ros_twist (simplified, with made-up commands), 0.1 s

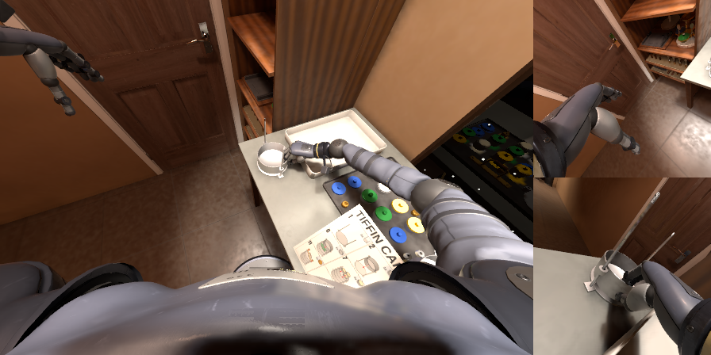R 575 -97 840, 10 39 -92, 34 85 40, 0, tips 15 42 123, 24 53 125, 6 53 125, -10 43 56, -22 41 51. L 480 401 1242, 0 0 -100, -100 0 0, 96, tips 15 12 123, 21 -106 124, 4 -106 125, -13 -107 122, -28 -104 102. Base. Camera 118 0 1484, 51 0 -86, 0 -100 0

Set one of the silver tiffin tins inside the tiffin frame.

right_twist: {linear: {x: -0.004, y: 0.000, z: -0.006}, angular: {x: 0.00, y: 0.00, z: 0.00}}
right_gripper: {position: 0.000}
right_thumb: {thumb_x: 0.000, thumb_y: 0.000, thumb_z: 0.000}
right_index: {index_x: 0.000, index_y: 0.000, index_z: 0.000}
right_middle: {middle_x: 0.000, middle_y: 0.000, middle_z: 0.000}
right_ring: {ring_x: 0.000, ring_y: 0.000, ring_z: 0.000}
right_little: {little_x: 0.000, little_y: 0.000, little_z: 0.000}
left_twist: {linear: {x: 0.000, y: 0.000, z: 0.000}, angular: {x: 0.00, y: 0.00, z: 0.00}}
left_gripper: {position: 0.096}
left_thumb: {thumb_x: 0.000, thumb_y: 0.000, thumb_z: 0.000}
left_index: {index_x: 0.000, index_y: 0.000, index_z: 0.000}
left_middle: {middle_x: 0.000, middle_y: 0.000, middle_z: 0.000}
left_ring: {ring_x: 0.000, ring_y: 0.000, ring_z: 0.000}
left_little: {little_x: 0.000, little_y: 0.000, little_z: 0.000}
cmd_vel: {linear: {x: 0.000, y: 0.000}, angular: {z: 0.00}}
